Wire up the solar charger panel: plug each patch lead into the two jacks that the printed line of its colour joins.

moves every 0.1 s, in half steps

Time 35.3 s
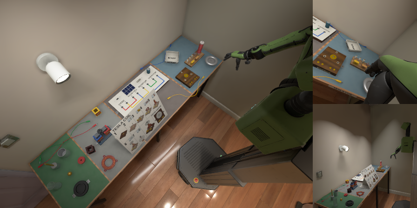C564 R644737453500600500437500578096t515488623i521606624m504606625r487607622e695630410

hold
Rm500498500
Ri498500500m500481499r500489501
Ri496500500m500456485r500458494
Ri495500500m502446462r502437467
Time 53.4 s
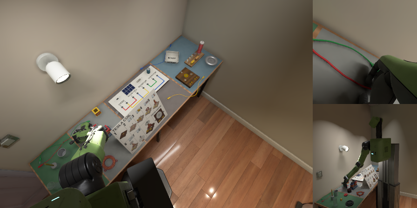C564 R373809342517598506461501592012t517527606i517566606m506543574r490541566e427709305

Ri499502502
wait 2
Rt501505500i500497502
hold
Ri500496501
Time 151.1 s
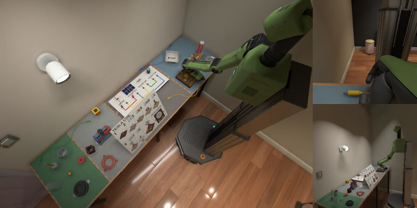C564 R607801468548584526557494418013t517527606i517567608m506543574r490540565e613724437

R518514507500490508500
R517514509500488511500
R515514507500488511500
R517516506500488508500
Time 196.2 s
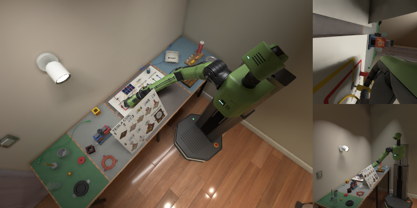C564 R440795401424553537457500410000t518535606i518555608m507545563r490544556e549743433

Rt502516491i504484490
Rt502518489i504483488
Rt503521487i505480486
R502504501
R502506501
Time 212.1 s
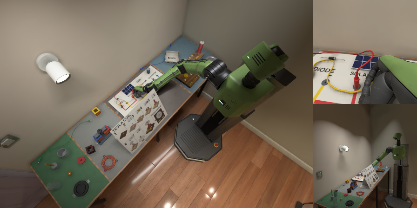C564 R458803417461586468436500577000t519542602i520554603m507543571r490540564e554736445

R501504498498500499500t502512493i502489495m500500497r500500497
Rt502513493m500500497r500500497
Rt502514492i503487494m500500497r500500497
Rt502514491i503486493m500500497r500501497
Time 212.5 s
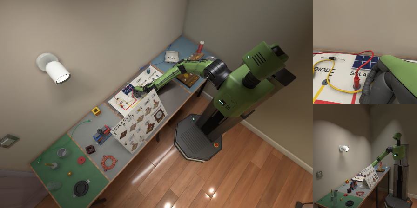C564 R458803417461586468436500577000t518543603i519554604m507543568r490540560e554736445

Rt502515490m500500497r500501497
Ri503485492m500500497
Rt499501502i500498503m499500508r500499508
hold
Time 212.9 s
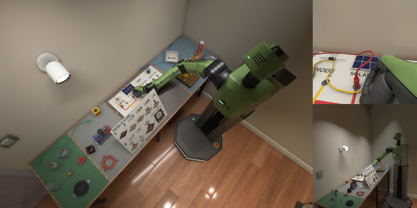C564 R458803417460586468436500577000t518543605i519553606m506543567r490541560e554736446

Rt499502502i499503503m500501508
Rt500503500i499503501
Rt500504500
R498506499t501487500i499508501
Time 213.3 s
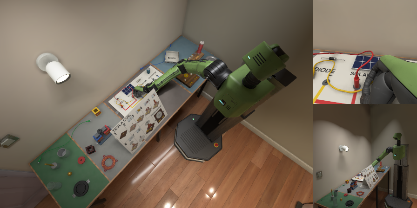C564 R458803416460586468436500577000t517544606i519555606m507543574r490540566e554736446

R497500501500500500500t500483501i498510502
R497498503503506499500t500485501i498511502
R497496503504514495500t500495500i499509502
R497498501504518493500t500502500i499506502
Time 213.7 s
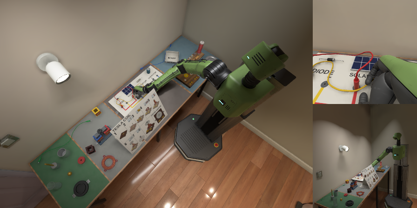C564 R458802417460587471440499580011t518528607i518565607m506544575r490540566e554737445

R500500500505520491500
R500504500504516493500i500499501
R500508500502508494500i500498500
Ri500497500
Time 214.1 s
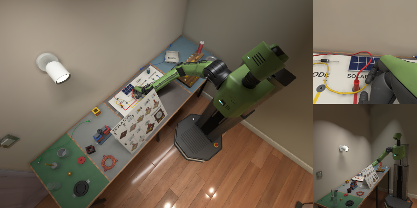C564 R458802417462589477449500586009t517531607i518566608m506544575r490540566e552739441

R502508501i500497500
Ri500497500
Ri500497501
Ri500497501
Ri500497501
R503508499i500497501
hold
Ri500497501
R501510498
hold
Ri499498501
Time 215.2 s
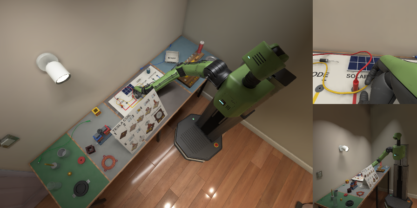C564 R458803418462590478449499586007t517531607i518563608m506544575r490540566e552739440

R501504498t500498500i499500501
R503498499499500502500
R500496500499498504500i499501501
R495496502
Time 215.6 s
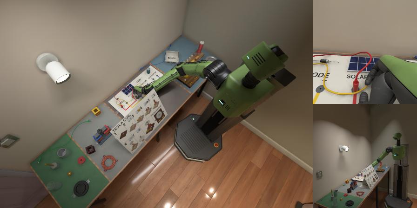C564 R458802418461589477448499585009t517529607i518563609m506544575r490540566e552739441

R492498504497498503500i499501500
R492500504496496505500i500501499
R494502504
R495506502
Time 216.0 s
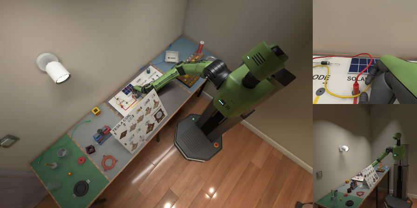C564 R456802419459588475447500585010t517529607i518564608m506544575r490540566e552738442

R497506501
R500506500
R500504500501500498500
R500504500
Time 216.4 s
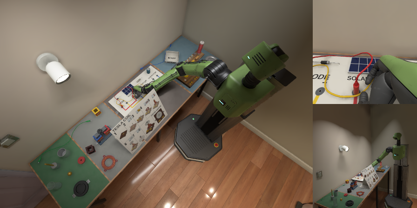C564 R456803418460588475447500585009t518530606i518564608m506544575r490540566e552739442

hold
hold
R503504499t500505500i501495500
R503504497498500499500
R505504498i500495500
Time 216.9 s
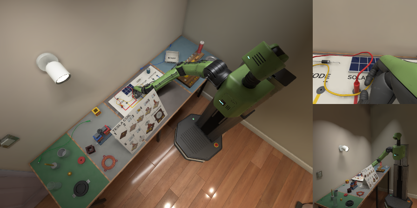C564 R456803418460588474447500584004t518533606i518560607m506544575r490540566e552739441

R505504498i500495500
hold
Rt499501500i500496500
Rt499502500i500496500
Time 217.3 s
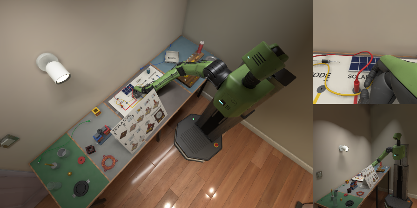C564 R457803418460588474446500584000t518535606i519556607m507544574r490540566e552739442

Rt499503500i500496500
Rt499503500i500496500
Rt499503500i500496500
Rt500503500i501496500
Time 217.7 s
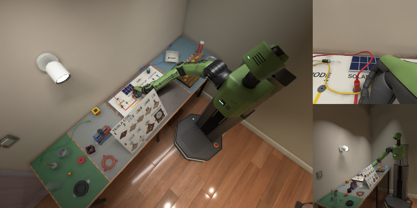C564 R457803417460588474446500584000t518537606i519552608m507544574r490540566e552739442

Rt500504500i501496499
Ri501495499
Rt499503498i500496498m500500499
Rt500512493i502489492m500500497r500500497
Rt502519487i504483486
Rt502521486i505481485m500500497r500500497
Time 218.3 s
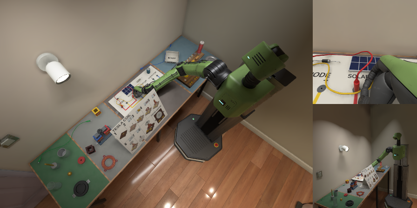C564 R457803418460588474446500584000t519539606i519551607m507544572r490540563e552739442

R501500503499496502500m500500497r500500497
R502496505499490504500m500500497
R506490506500486506500m500500497r500500497
R511486506500482506500t501519487i504483486m500500497r500501497
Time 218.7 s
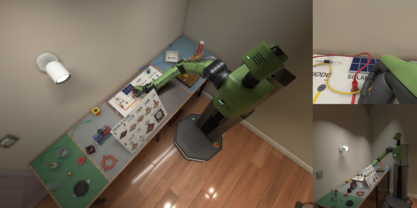C564 R458802418459587471440499580000t519539607i519550608m507544568r490541560e553736445

R514486503498482506500t500515490i503486489m500500497
R517486500496482505500t500511494i502490493m500500497r500501497
R522488499492484504500m500500497
R524490498490486503500r500501498
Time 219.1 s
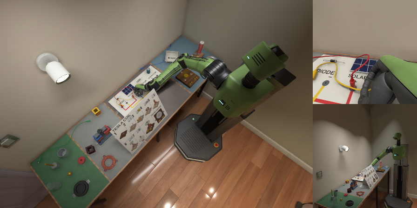C564 R462799418461584463431500572000t519539607i520550608m507544564r490542556e555729452

R527492495489486501500m500501498r500501499
R528492493490486499500r500501499
R527492495491486497500
R527490496492486497500
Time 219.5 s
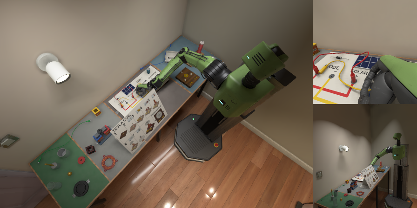C564 R467797417465582453424505565000t519539607i520550608m507545562r490543555e555721458

R527490496493486496500
R527492496494486494500
R527492496494486492500
R529492495495488490500
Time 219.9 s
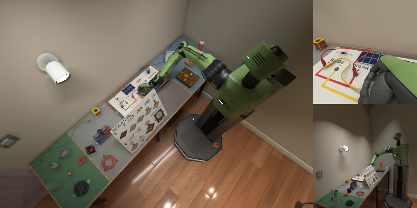C564 R473795416474581447419511557000t519539607i520550608m507545562r490543555e552711462

R530494498493494489500
R532496500494502487500
R530498506496510488500
R530498510499518489500
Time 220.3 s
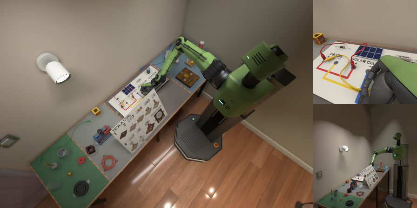C564 R479795416479581445422520559000t519539607i520550608m507545562r490543555e548702464

R532498513501524490500
R533496514503526492500
R533496514506526496500
R535498516509526499500
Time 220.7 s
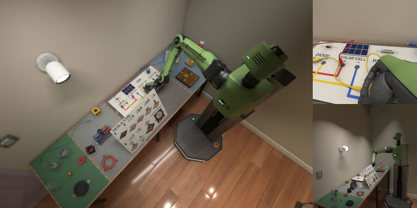C564 R486794419473583451435522573000t519539607i520550608m507545562r490543555e545696464

R538496517510524501500
R542496521513522500500
R545496522515520501500
R547496524517520500500
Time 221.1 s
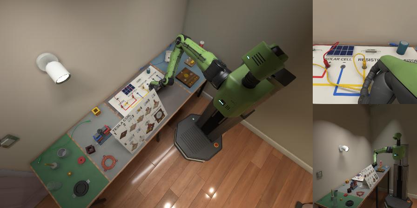C564 R493794423466586462446515583000t519539607i520550608m507545562r490543555e548698465

R548494531520520498500
R548494538520520498500
R545494541520518498500
R541494541520518498500
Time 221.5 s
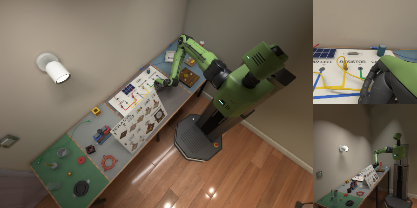C564 R503792432463591481459502591000t519539607i520550608m507545562r490543555e552700467

R537492547522518499500
R536492550522518499500
R531492553522516499500
R524494553522514499500
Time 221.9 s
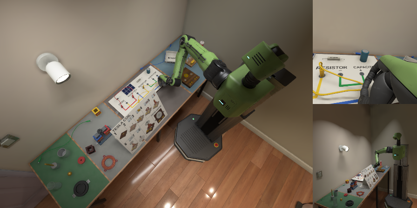C564 R510791443462593500471488595000t519539607i520550608m507545562r490543555e556701468

R518494546520512498500
R514494534515508499500
R506496519509504499500
R502498507
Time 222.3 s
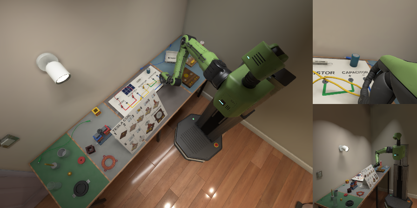C564 R512790450463592510475479595000t519539607i520550608m507545562r490543555e558701468

hold
hold
hold
R498508499498502499500t499509495i501492494m500500501r500500501
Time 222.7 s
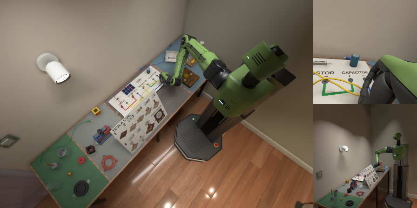C564 R512790450463592510475479595000t519539607i520550608m507545562r490543555e558701468

R498518499497502497500t499501497i500502497m500499505r500499505
R498524499498502495500t498491500i498513499m500498508r500498508
R499524497498502495500t498487501i497516500m499500506r500500507
R499520496497502497500m499500506r500499505
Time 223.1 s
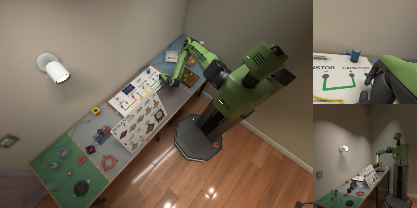C564 R512794450466594509476482595006t518532607i518562607m507543570r490541563e562707468

R499514496497500497500t499495500m500500505r500499503
R499508497
hold
hold
hold
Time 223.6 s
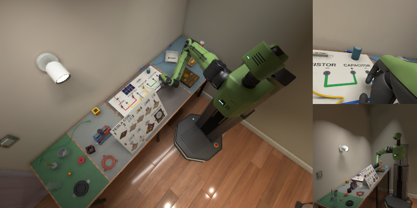C564 R512797449467594508476484596013t517527607i517567608m507543574r490540566e564709468

R484490505503500503500
R463482510509496505500
R440472515512494508500
R426466517514492509500
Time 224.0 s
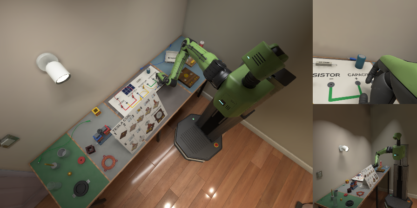C564 R503792452463592513474476594013t517527607i517567608m507543574r490540566e560707467

R414460515515492512500
R408456511513490513500
R401456504508486513500
R400458502506484513500
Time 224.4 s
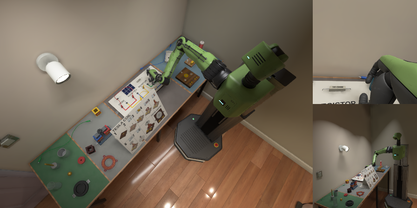C564 R483784454454587516469467589013t517527607i517567608m507543574r490540566e550703465

R398462495501480509500
R399468486496476507500
R403478480490472503500
R410486473487468500500
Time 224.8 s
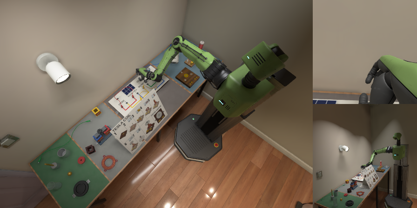C564 R462779450449586505455469583013t517527607i517567608m507543574r490540566e543699462

R425494472486464497500
R440498471485464495500
R455504472486464493500
R464506471486464493500
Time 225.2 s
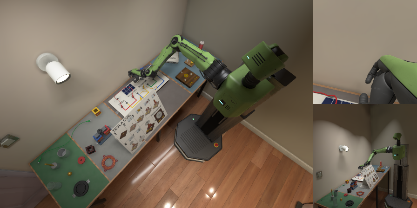C564 R451779444454587483433479572013t517527607i517567608m507543575r490540566e540696461

R473506474488464492500
R481506476488464492500
R488508479488464492500
R496508482487464494500
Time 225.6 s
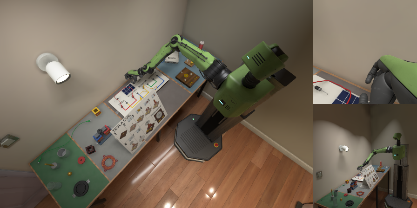C564 R448780438466587465416489553013t517527607i517567608m507543574r490540566e539695460

R505506487488464492500
R511504493488464492500
R517504500490464492500
R523502506492464493500
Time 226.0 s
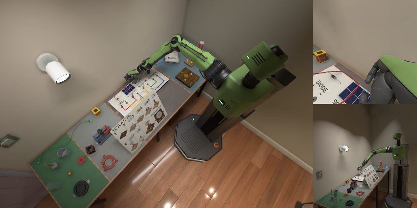C564 R451781437482586452405497531013t517527607i517567608m507543574r490540566e539696461

R530500512494464494500
R535500521494464494500
R545500528494466494500
R553500535496466492500
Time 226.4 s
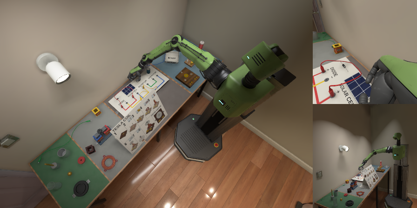C564 R459781442499584446400502506013t517527607i517567608m507543575r490540566e540696461

R563500545496466492500
R572502550496466492500
R581504553496468494500
R586504553496472494500
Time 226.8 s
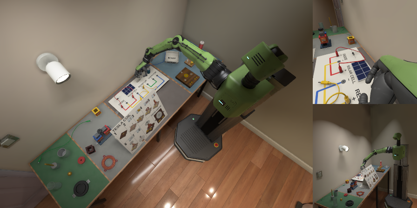C564 R473782451513583445401506485013t517527607i517567608m507543575r490540566e542697462

R581502549498478495500
R567500538498484495500
R542498521499490496500
hold
